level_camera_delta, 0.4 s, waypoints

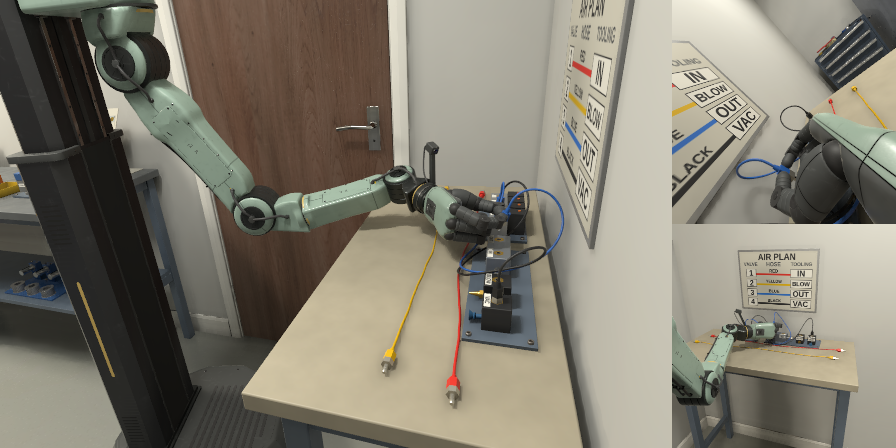R 282 322 712, 91 14 -40, -40 0 -92, 0, tips 23 42 128, 24 68 131, 8 54 76, -13 51 68. Camera 411, -4 39 92, 100 9 0

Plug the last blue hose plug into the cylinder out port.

R501517499500500501500t503519490i505481487m500500501r500500500
